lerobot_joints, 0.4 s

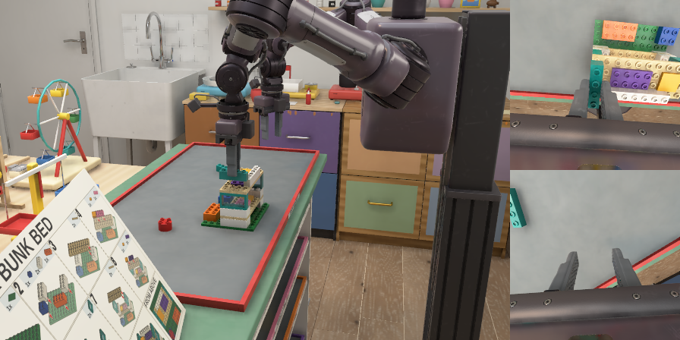R joints 129 63 -135 115 -75 11 -9, 421 -317 117, 0 0 -100, -55 -84 0, 44. L joints 124 38 -119 121 -71 19 -11, 407 145 153, 0 0 -100, 0 -100 0, 14. Torso joints 685. Base. Camera 84 1235 530, 23 -92 -32, -97 -24 0
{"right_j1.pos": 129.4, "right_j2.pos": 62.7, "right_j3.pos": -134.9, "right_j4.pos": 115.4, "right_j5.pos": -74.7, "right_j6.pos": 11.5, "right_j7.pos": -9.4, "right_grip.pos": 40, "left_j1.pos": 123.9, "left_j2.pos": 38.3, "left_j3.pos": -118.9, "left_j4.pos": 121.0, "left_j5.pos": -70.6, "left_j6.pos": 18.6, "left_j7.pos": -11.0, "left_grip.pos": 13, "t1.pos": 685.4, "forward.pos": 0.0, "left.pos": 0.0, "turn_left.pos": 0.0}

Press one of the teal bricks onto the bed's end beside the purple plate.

{"right_j1.pos": 129.5, "right_j2.pos": 62.7, "right_j3.pos": -135.0, "right_j4.pos": 115.5, "right_j5.pos": -74.8, "right_j6.pos": 11.5, "right_j7.pos": -9.4, "right_grip.pos": 40, "left_j1.pos": 122.3, "left_j2.pos": 38.1, "left_j3.pos": -119.6, "left_j4.pos": 120.9, "left_j5.pos": -69.7, "left_j6.pos": 16.8, "left_j7.pos": -11.0, "left_grip.pos": 7, "t1.pos": 685.5, "forward.pos": 0.0, "left.pos": 0.0, "turn_left.pos": 0.0}
